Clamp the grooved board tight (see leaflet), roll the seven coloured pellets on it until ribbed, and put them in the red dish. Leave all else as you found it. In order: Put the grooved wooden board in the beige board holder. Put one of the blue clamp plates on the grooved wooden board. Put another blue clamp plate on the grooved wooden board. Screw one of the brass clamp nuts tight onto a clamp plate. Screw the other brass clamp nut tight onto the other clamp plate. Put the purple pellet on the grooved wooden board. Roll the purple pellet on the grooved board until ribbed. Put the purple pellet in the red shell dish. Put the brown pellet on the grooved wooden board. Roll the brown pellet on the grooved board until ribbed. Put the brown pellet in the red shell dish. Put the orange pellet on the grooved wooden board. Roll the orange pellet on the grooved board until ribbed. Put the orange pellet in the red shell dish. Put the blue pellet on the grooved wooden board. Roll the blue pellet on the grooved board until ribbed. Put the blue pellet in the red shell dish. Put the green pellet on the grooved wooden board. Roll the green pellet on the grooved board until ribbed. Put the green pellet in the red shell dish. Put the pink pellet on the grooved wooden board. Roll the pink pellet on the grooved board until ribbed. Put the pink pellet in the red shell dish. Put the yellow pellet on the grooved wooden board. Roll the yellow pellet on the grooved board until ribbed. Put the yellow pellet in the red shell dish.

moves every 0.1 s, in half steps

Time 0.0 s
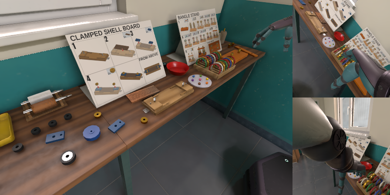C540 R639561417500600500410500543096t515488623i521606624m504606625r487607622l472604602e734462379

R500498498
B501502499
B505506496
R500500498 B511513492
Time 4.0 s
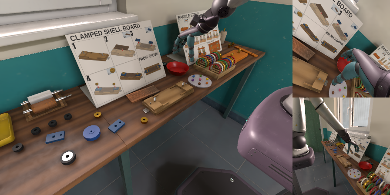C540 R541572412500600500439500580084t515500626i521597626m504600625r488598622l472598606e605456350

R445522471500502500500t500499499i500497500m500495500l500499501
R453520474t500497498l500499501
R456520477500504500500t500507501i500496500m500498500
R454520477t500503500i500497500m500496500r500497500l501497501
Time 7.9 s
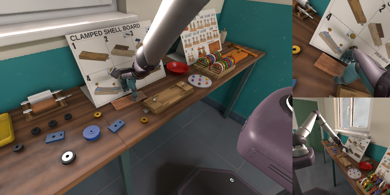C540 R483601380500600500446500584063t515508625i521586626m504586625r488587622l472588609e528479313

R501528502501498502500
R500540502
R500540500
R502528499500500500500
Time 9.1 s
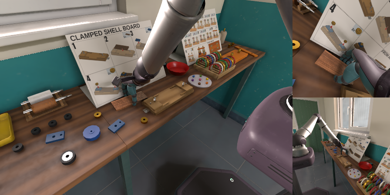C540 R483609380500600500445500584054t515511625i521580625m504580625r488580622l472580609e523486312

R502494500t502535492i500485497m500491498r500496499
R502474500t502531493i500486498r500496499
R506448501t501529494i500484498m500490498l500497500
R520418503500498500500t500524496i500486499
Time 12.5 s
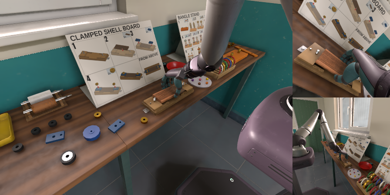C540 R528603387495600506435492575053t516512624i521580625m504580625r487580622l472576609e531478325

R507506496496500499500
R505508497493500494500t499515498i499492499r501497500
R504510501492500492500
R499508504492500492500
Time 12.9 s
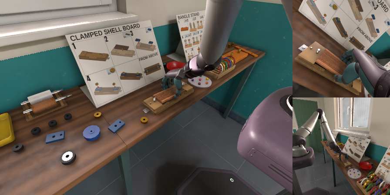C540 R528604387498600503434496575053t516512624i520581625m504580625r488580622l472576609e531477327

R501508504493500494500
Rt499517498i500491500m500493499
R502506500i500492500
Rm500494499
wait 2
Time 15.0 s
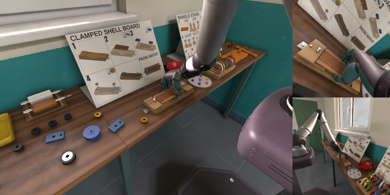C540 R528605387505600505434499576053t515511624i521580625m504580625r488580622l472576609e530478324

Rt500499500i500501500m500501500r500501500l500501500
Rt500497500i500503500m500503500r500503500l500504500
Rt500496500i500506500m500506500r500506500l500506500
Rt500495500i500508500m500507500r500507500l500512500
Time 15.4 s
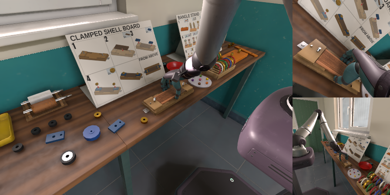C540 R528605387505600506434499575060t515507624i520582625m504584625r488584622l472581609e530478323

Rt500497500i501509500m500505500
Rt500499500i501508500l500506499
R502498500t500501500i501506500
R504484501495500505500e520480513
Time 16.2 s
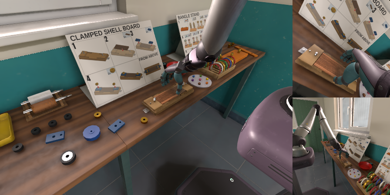C540 R528596387500600500434500575067t515506624i521588625m504587625r488587622l473586610e539470326

R504444501
R504466499
hold
R502494499
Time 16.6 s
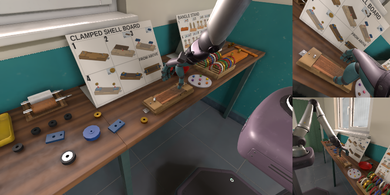C540 R528591387500600500434500575066t515506624i521588625m504587625r488587622l473586610e548463325

hold
R502498500
hold
Ri500501500
Rt500496500i500505501m500503500r499494499
Rt500489500i501510501m501509501r500472489l502485500
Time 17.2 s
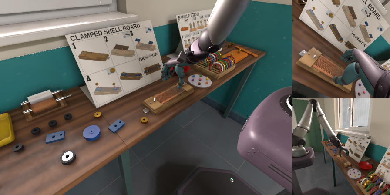C540 R528590387500600500434500575068t515506624i521589625m504588625r488586622l473586610e548462325

Rt500484499i502515499m502515500r501455466l506459487
Rt500486499i502510499m502515500r503462450l506452462
Ri502507499r502481460l503471451
Rt500497499i501503499r501496480l500494466
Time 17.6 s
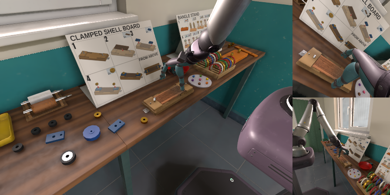C540 R528590387500600500434500575096t515489623i523604625m506605626r490540574l479536576e548462325

Rr500500496l500503485
Rm500501500r500501496l501501495
Rt500499500i500501500r500501496
Rr500500498
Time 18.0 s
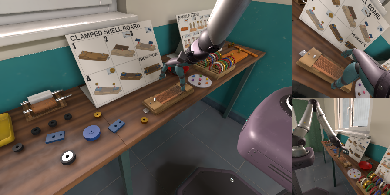C540 R528590387500600500434500575096t515488623i524606624m506606625r490540567l479539560e548462325

Rr500500499
hold
R495498495500498500500t500501501i500499501m500499500
R475498486502492500500
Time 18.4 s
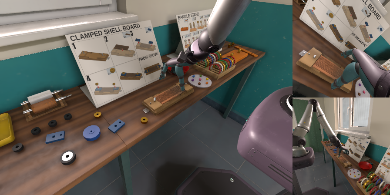C540 R528590387500600500433500575096t515488623i524605625m506606625r490540567l479539560e548462325

R451498472501484502500t500502501
R427500460500476502500i500499500m500499500e489504477
R409500452500470500500t500502501i500499500m500497500
R392498444500466500500
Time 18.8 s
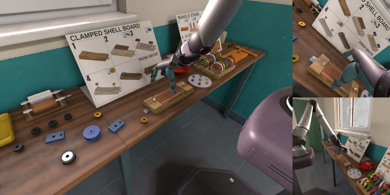C540 R516591380500600500424500565096t515490624i523599626m506604625r490540567l479539560e546463322

R384498435500462500500t500503501m501500500
R376498432500460502500t500508502i500502499m500499500r500500499l500500499
R374498431500460500500t500504501i500501499m500496500l500501500e486508497
R373498431500460502500t500502500i500501499e483512502
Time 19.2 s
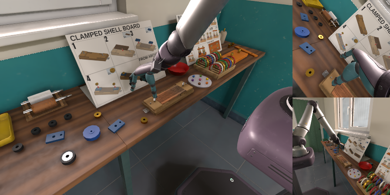C540 R495591369500600500411500547087t515496625i523596627m506601625r490540566l479539559e545464320

R373496431500460500500t500500499i501503498m500495500l500500501e483514510
R373498431500460502500i501504498e484516523
R372496433500460502500t500502500i501504498m500497500e482520535
R372496433500460502500i500504498e475526535
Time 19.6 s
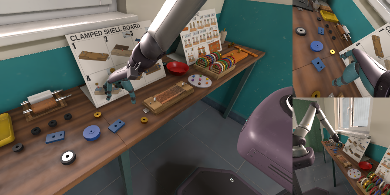C540 R474591357500600500403500525084t515497625i524595627m506597625r490540566l479539560e542466323

R372496433500460502500t500506501i500506499m500497500l500500499e462536514
R372496433500458502500t499500500i500508498m500499500
R373496431502458500500t500503499i500496498m500496500
R373496431502458500500t500501500i500497500m500498500
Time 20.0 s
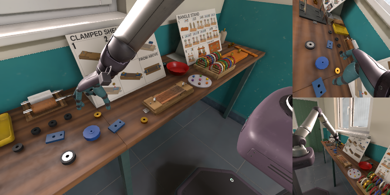C540 R452590346500600500400500501080t515500625i523596626m506594625r490540566l478539559e535473322

R376500432502460500500t500511501i500498501m500494500r500500498l500500499
R380506435500462502500t500502500i500498499m500498500r500500501l500500501
R389516441500464502500t500501499i500497499m500498500r500500501
R401530448500468502500t500499500i500502500m500498500r500500501l501500501
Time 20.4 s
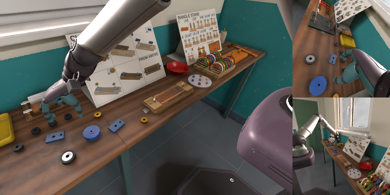C540 R432592335500600500402500480073t515504625i523593626m506591625r490540566l478539560e524485315

R420544456500470502500t500498500i500504500m501500500
R442550468500478502500t500504500i500497500m500498500
R462546479500484502500t500515499i500489499m500493499r500500498l500500498e470564515
R482530490t501527498i500485500m499487499r500500497l500500497
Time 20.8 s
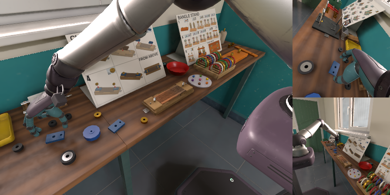C540 R422600330500600500406500467060t515512625i523589626m506586625r490540565l479539559e517498315

Rt500495500i500499499m500503500r500500499l500500499
Rr500500502l500500502
Rr500500502l500500502
hold
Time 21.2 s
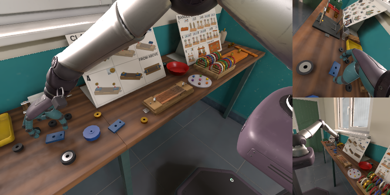C540 R422601330500600500406500467071t515504625i523590625m506590625r490540566l479539559e516500316

hold
R502510499
R503526497
R503540497
R502544499t500501500i500497500m500498500
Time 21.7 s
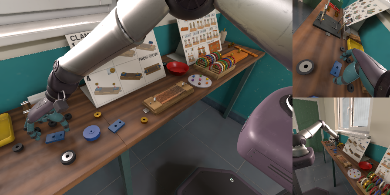C540 R422605329500600500406500467072t515503625i523590625m506591625r490540566l479539559e515502317

R502534499t500510500i500487500m500488500
R502520499500500500500
Rt500510500i500495500m500490500
Rt500504500i501500500m500499500
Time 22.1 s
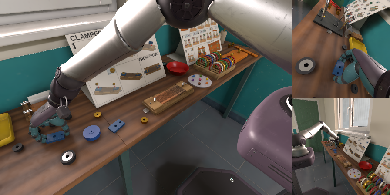C540 R422609329500600500406500467055t515509625i523579625m506579625r490540566l479539559e514505317

Rt500506500i500497500m500498500r500500499l500500499
Rt501512499i500492500m500495499r500500497l501500497
Rt501517498i499491499m500492498
Rr500500497
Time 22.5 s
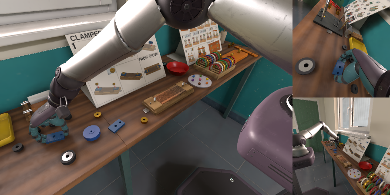C540 R422609329500600500406500467052t515511625i524578625m506578625r490540563l479539557e514505317

R504486501t501518498i499489499m500490498r500500497l501500498
R504460501l500500498
R514424503500496500500r500500497l500500498
R527392508500492500500i499491499r500500497l500500498
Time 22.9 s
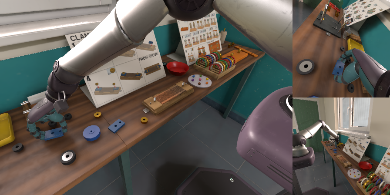C540 R423602329500600500406500466051t515511625i524577626m506577625r490540560l479539555e515502316

R560400523500490500500t501517498m500492498l500501498e544410514
R596428539500490500500t500515498i499492498r500501498l500501498
R624464550500514500500i500492499m500493499l500501498
R637484555498550500500t500514499i500493499r500501498
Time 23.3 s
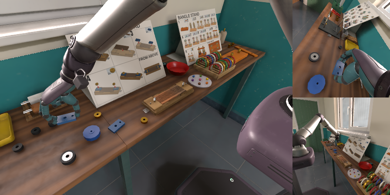C540 R437591336499600500406499466051t515511624i524577625m507577625r491541558l479540552e524486320

R636494551498586500500t501515499r499501499l500501499
R628500549498608500500
R613502543500610498500t501514499r499502499l500501499
R596504537501600496500e532462450
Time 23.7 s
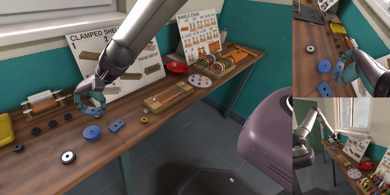C540 R457590344499600499402499522051t515511624i524577626m507577625r490542556l478541551e535472319

R583502530500590498500e515480428
R583502532502592499500e511488429
R590502536502604500500t502514499e513488446
R603504541500616498500
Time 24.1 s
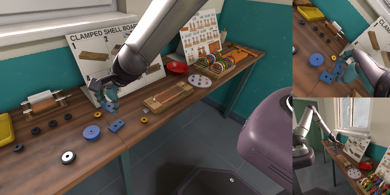C540 R470591350499600500428499569051t515511624i524577626m507577625r490543556l478542551e538468308

R613504543499624498500
R611502543500624498500
R610502540500626498500
R608502540500626498500
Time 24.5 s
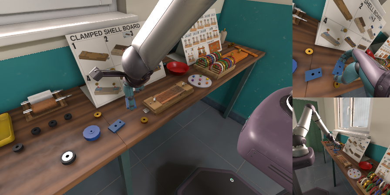C540 R488591357499600500490500599051t516511625i524577626m507577625r490543556l478542551e540467307

R606502539500626500500
R599502540500618500500
R592500536500610500500
R579500533500596498500
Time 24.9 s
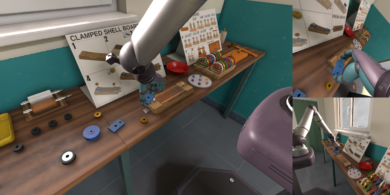C540 R504591364499600500553500585051t516511625i524577626m507577625r490543556l478542551e538469310

R565500528500580498500
R547500519500556500500
R526498510500532500500
hold
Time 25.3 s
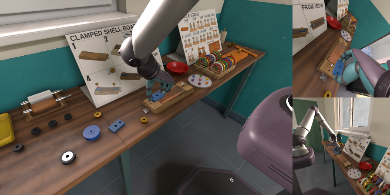C540 R511591367500600500577500564051t516511625i524577626m507577625r490543556l478542551e536470314

hold
hold
R499506514
R496512524
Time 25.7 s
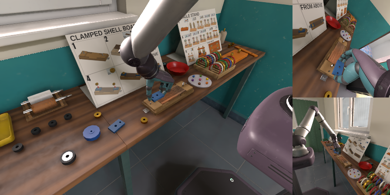C540 R511592368500600500577500564051t516511625i524577626m507577625r490543556l478542551e536471314

R493516529
R494518523
R497516514
R501516506
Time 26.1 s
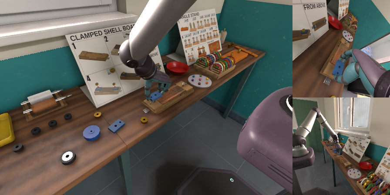C540 R510595371500600500577500564051t516511625i524577626m507577625r490543556l478542551e533474317

R501510502
R502508500
hold
R502504499
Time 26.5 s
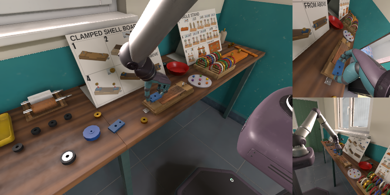C540 R510596371500600500577500564051t516510625i524577626m507577625r490543556l478542551e532475317

hold
R504504501
R504502501
R502504500t500514499m499494498
